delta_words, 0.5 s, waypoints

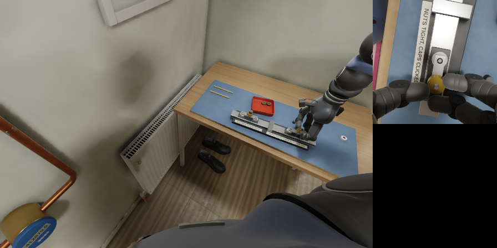R 478 535 388, -1 100 0, 35 0 94, 6, tips 0 -18 158, 15 19 160, -15 2 157. Base. Camera 606, 0 78 62, 100 -1 0

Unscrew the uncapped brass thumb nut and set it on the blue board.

R away 6 ccw 46 close 6t500507496i500491497m500500500 B500500500
